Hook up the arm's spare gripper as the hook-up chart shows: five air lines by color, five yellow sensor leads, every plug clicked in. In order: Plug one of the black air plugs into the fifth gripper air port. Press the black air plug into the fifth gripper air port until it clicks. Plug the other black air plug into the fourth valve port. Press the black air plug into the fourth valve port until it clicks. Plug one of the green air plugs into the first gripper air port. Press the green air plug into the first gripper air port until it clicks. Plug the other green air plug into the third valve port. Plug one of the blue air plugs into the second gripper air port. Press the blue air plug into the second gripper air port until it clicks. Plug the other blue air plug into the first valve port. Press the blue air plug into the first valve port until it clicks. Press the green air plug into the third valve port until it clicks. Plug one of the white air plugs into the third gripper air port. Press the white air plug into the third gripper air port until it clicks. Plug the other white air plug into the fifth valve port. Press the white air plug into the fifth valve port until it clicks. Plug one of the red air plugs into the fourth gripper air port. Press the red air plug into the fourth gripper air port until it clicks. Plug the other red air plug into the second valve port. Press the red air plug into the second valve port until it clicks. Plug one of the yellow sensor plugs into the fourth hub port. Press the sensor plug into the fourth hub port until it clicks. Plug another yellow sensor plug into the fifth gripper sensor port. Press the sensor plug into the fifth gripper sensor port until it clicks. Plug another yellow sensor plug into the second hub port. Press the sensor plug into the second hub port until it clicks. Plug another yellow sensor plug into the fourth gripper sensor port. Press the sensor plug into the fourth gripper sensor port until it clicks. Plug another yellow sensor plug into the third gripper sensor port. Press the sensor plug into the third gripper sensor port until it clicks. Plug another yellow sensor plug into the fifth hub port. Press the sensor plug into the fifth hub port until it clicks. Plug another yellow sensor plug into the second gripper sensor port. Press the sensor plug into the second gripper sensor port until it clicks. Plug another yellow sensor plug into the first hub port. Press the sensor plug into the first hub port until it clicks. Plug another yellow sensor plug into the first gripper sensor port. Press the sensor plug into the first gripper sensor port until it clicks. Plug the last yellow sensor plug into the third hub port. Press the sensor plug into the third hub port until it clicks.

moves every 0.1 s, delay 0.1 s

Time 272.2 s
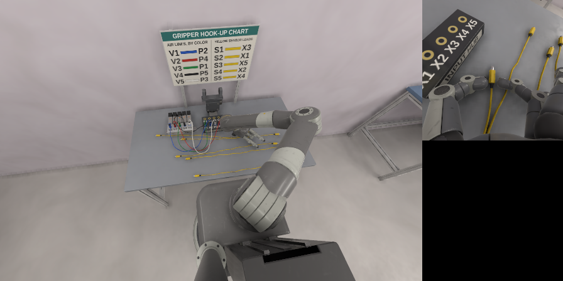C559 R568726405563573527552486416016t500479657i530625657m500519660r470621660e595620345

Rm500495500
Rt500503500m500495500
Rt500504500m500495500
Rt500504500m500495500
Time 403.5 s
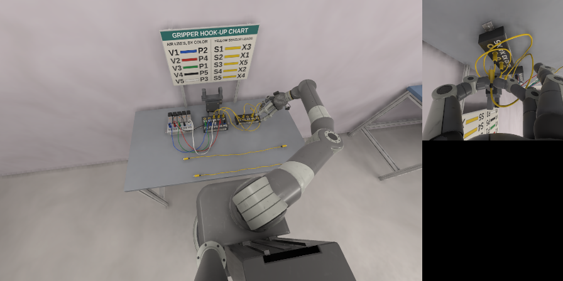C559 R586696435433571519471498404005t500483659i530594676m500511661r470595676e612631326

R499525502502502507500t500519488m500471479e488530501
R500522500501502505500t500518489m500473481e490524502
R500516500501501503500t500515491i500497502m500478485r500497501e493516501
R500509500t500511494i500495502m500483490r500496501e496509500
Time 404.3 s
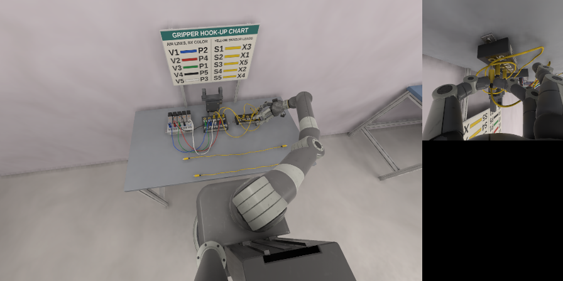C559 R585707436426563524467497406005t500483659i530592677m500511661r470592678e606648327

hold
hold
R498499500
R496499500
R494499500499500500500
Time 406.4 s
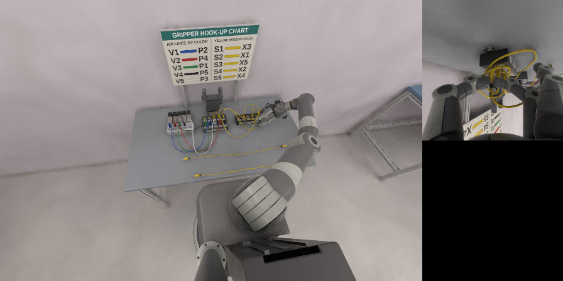C559 R591710436425562523467496406005t500483659i530593677m500511661r470594677e603647331

R513500497e493498510
R513500497e491498511
R512500497t500511494i500501499m500483490r500501499e491496512
R508500498t500510494m500484490
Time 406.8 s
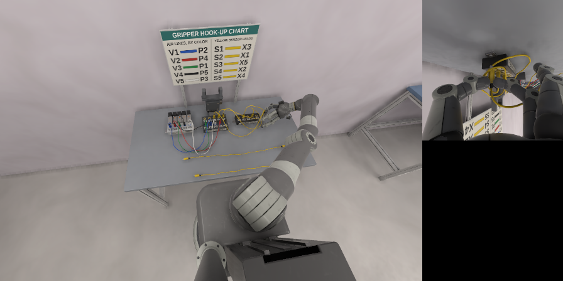C559 R597710434425562523467496406005t500483659i530593677m500511661r470594677e600646335

hold
R496500502i500501500
R490499503
R488500502
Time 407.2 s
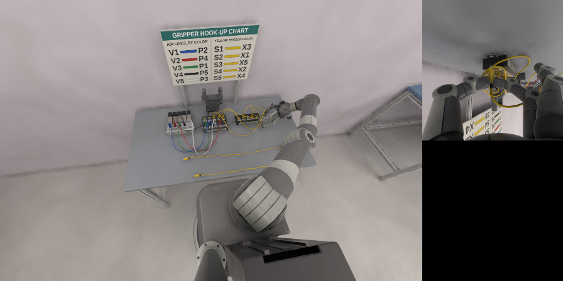C559 R597710435425562523467496406005t500483659i530595676m500511661r470594676e598645337

R489500502
R490499502500500500500
R490500501e506500493
R490500501e506499494
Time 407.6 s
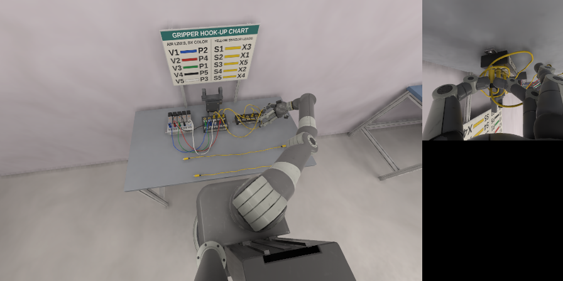C559 R592710435426563523467496406005t500483659i530595676m500511661r470594676e601648333

R491499501t500511494m500483490
R490499501t500510494m500484490
R491500501
R493500501m500484491
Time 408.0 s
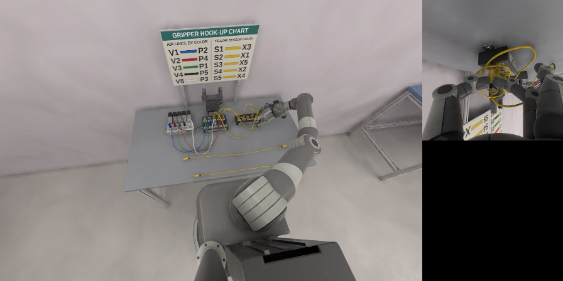C559 R588710436426563523467496406005t500483659i530595676m500511661r470594676e603648330

R495500501
R497500500
hold
hold
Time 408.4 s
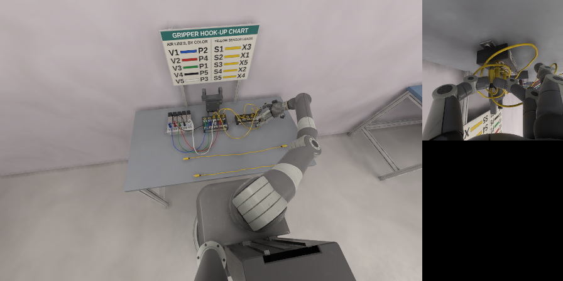C559 R586710436426563523467496406005t500483659i530595676m500511662r470594676e604649329

R500499500501500500500
R500498500
R500500499501500500500e504497498
R500503500e502497499
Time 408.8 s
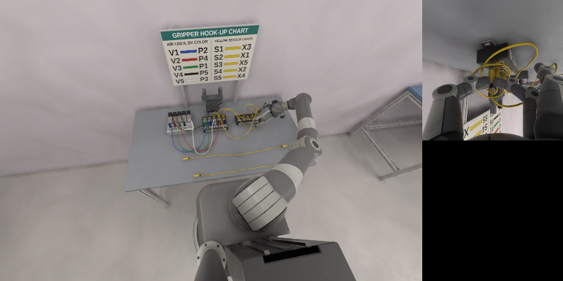C559 R586710436426563523468497405005t500483659i530595676m500511662r470594676e604649329

R500505500
R499506500
R500506500
R500506500t500512493m500482488e499499501
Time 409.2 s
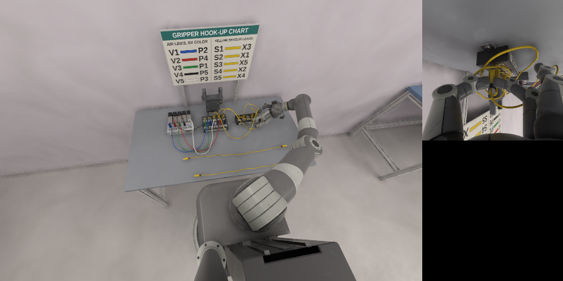C559 R586711436425562524468497405005t500483659i530595676m500511662r470594676e604648329

Rt500514492m500479486e500498500
Rt500515491m500477484
Rt500517489m500474482
Rt500519488m500472480
Rm500471479
R500502499t500514491i500508496m500479485r500508496
R500500499t500503497i500517491m500495494r500517491
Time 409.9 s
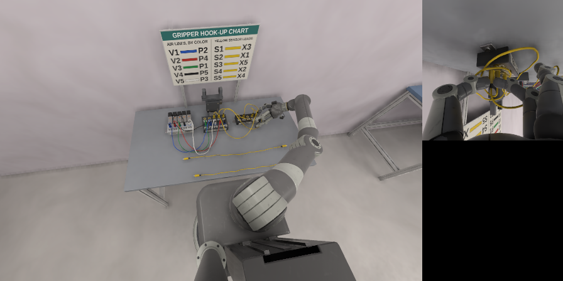C559 R586712436425562524467497406005t500483659i530595676m500511661r470594676e604648329

R498499500498499496500t500495499i500522487m500508498r500522487e500501498
R496497502497499492500t500494500i500520487m500510499r500518489
R495496503496500491500t500493500i500515489m500511500r500513490
R496497502496500492500t500497500i500509492m500505501r500510492
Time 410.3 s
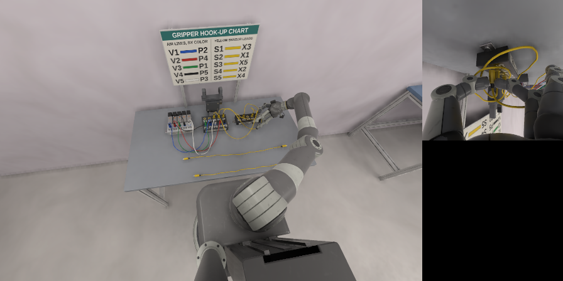C559 R585712436429567522468497405012t500481658i530616664m500516659r470615665e605647329

R497499501498500495500i500504496m500501500
Ri500503497
R500499500i500503497
Ri500503497
